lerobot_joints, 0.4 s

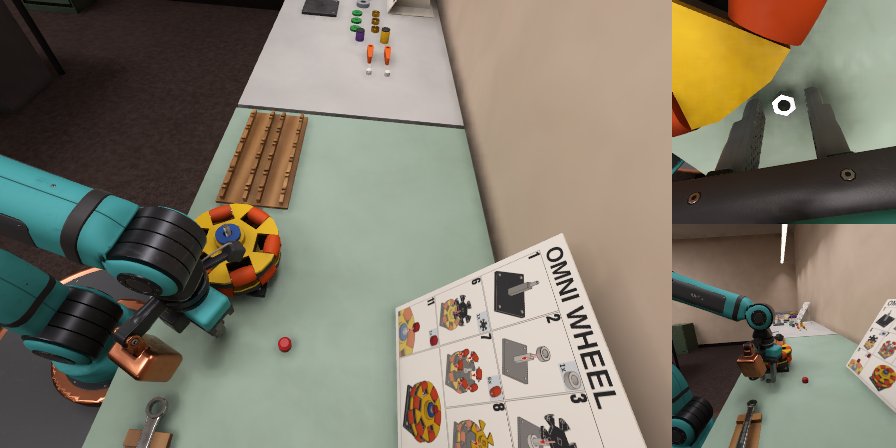R joints 9 -22 135 0 68 110, 399 -52 17, 0 0 -100, 87 -49 0, 34. Camera 590 -260 581, 3 60 -80, 100 2 5
{"j1.pos": 8.8, "j2.pos": -22.2, "j3.pos": 134.6, "j4.pos": 0.1, "j5.pos": 67.6, "j6.pos": 110.4, "grip.pos": 31}

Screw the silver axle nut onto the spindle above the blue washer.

{"j1.pos": 8.6, "j2.pos": -22.1, "j3.pos": 134.9, "j4.pos": 0.0, "j5.pos": 67.2, "j6.pos": 110.5, "grip.pos": 31}
